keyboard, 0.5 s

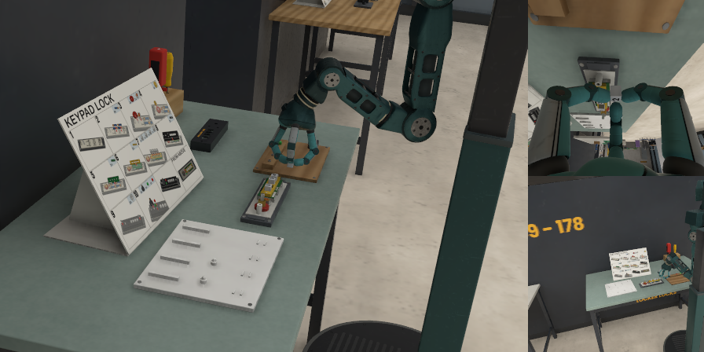R 125 677 1618, -8 91 -40, 78 -19 -60, 13, tips 0 -17 136, 14 8 137, -10 6 134. Base. Camera 744, 4 40 91, 100 -9 0

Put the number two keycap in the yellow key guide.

> a18 s66 e1 l1 x13
